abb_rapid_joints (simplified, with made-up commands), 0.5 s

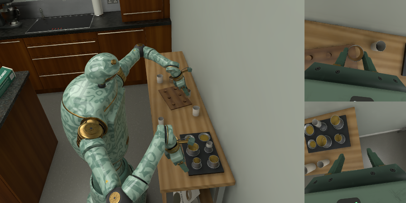R joints 80 59 -58 126 112 -115 -95, 473 -243 167, 38 9 -92, 23 -97 0, 69. L joints 115 75 -111 120 -133 80 32, 496 368 114, 44 5 -90, 10 -99 0, 44. Torso joints 310. Base. Camera 453 -898 1028, -12 78 -62, 99 10 -6
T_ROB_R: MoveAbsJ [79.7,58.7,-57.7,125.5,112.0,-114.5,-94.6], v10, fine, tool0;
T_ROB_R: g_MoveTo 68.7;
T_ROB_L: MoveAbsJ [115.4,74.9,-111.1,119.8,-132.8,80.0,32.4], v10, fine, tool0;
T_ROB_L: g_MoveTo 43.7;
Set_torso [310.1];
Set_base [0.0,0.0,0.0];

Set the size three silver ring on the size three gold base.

T_ROB_R: MoveAbsJ [76.8,68.2,-55.2,126.4,113.3,-111.6,-98.9], v150, fine, tool0;
T_ROB_L: MoveAbsJ [119.2,56.3,-116.1,124.8,-133.7,78.9,50.2], v300, fine, tool0;
T_ROB_L: g_MoveTo 33.9;
Set_torso [308.9];
